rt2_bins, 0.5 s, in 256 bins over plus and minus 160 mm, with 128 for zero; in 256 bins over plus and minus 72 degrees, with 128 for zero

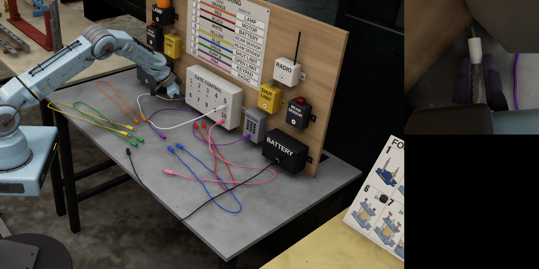R 655 439 34, 61 3 -79, 6 -100 1, 12. Base. Camera 623 -1336 1004, 6 84 -55, 100 -4 5

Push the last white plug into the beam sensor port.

0 129 128 140 128 128 128 254 128 128 128
